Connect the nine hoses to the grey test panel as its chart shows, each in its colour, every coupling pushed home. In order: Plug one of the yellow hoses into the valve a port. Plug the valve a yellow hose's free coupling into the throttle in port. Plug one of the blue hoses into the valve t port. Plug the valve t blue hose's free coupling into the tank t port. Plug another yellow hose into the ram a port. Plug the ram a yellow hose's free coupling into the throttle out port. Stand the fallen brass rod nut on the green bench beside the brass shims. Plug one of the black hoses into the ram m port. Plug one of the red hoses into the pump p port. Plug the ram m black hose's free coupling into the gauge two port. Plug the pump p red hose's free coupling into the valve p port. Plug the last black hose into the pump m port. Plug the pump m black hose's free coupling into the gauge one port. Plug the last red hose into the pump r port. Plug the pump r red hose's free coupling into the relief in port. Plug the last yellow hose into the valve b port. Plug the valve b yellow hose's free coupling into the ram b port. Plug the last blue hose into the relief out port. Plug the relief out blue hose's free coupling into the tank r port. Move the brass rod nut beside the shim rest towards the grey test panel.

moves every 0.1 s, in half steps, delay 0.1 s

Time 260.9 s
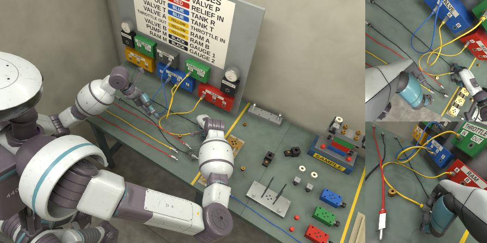C554 R530817465499600504485496599011t524536633i526581635m508554593e529749326 L473775462566541437505414449015t521467653i523417655m508446593e347793454

Ri500495500
Rt500501500i500495500
Rt500502500i501495500
Rt500503500i501495500
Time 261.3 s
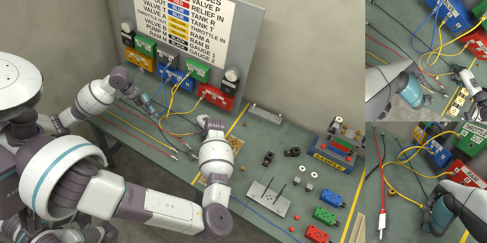C554 R530817465499600504485496599006t524538633i527575636m509554593e529749326 L473775462566541437505414449015t521467653i523417655m508446593e347793454

Rt500501499i500498499
Rt500506497i500494497m500500497
Rt501510496i502490495m500499496
Rt501511496i502489495m500499496
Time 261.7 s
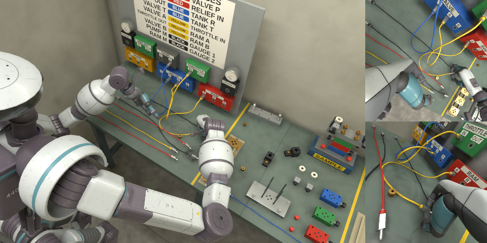C554 R530817465499600504485496599004t524539633i527573635m509554593e529750326 L473775462566541437505414450015t521467653i523417655m508446593e347793454

Rm500500496
Rm500500496
Rm500500496
Rm500500496
